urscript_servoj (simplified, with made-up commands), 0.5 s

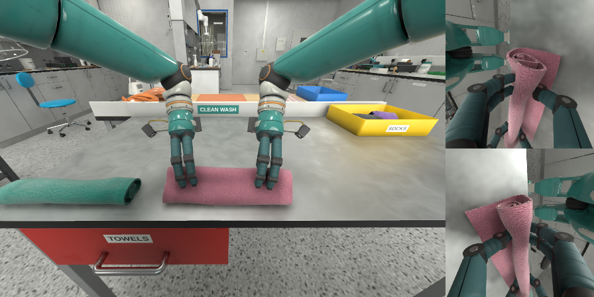R joints 90 23 -106 42 140 -92 -147, 448 -84 842, -61 16 -78, -78 5 62, 17, tips 0 -17 145, 12 16 146, -12 17 146. L joints 89 21 -103 39 137 -93 -146, 453 72 842, -60 -16 -78, 79 6 -62, 15, tips 0 18 145, 12 -14 146, -12 -15 146. Torso joints 483. Base. Head 0 30. Camera 199 0 1064, 87 0 -50, 0 -100 0
right: servoj([1.5748, 0.4091, -1.8428, 0.7403, 2.4368, -1.6070, -2.5636])
right: rq_move(221)
right: set_thumb([0.000, -0.017, 0.145])
right: set_index([0.012, 0.016, 0.146])
right: set_middle([-0.012, 0.017, 0.146])
left: servoj([1.5611, 0.3678, -1.7970, 0.6765, 2.3995, -1.6316, -2.5530])
left: rq_move(224)
left: set_thumb([0.000, 0.018, 0.145])
left: set_index([0.012, -0.014, 0.146])
left: set_middle([-0.012, -0.015, 0.146])
set_torso([0.483])
set_base([0.000, 0.000, 0.0000])
set_head([0.0003, 0.5245])

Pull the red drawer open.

right: servoj([1.6593, 0.5472, -1.8585, 1.0709, 2.2974, -1.3159, -2.4454])
right: rq_move(149)
right: set_thumb([0.000, -0.035, 0.145])
right: set_index([0.012, 0.034, 0.146])
right: set_middle([-0.012, 0.035, 0.146])
left: servoj([1.6392, 0.5187, -1.8113, 1.0294, 2.2678, -1.3421, -2.4295])
left: rq_move(149)
left: set_thumb([0.000, 0.035, 0.145])
left: set_index([0.012, -0.034, 0.147])
left: set_middle([-0.012, -0.035, 0.146])
